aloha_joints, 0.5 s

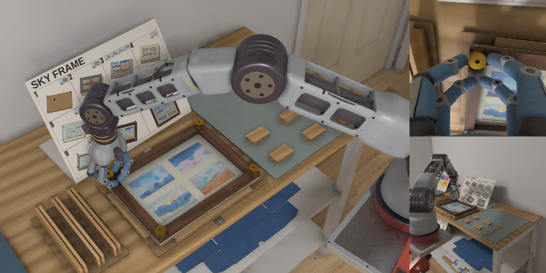R joints -32 61 58 0 61 124, 911 393 860, 0 0 -100, -4 -100 0, 26, tips 18 -21 146, 18 21 146, -18 9 143, -18 -9 143. Torso joints 403. Base. Camera 155 914 1919, 45 -53 -72, -76 -65 0
[-0.561, 1.060, 1.009, -0.003, 1.070, 2.169, 0.21, 0.018, -0.021, 0.146, 0.018, 0.021, 0.146, -0.018, 0.009, 0.143, -0.018, -0.009, 0.143, 0.403, 0.000, 0.000, 0.000]

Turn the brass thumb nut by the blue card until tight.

[-0.535, 1.058, 1.012, 0.002, 1.068, 0.989, 0.21, 0.018, -0.021, 0.147, 0.018, 0.021, 0.146, -0.018, 0.020, 0.146, -0.018, -0.020, 0.146, 0.403, 0.000, 0.000, 0.000]
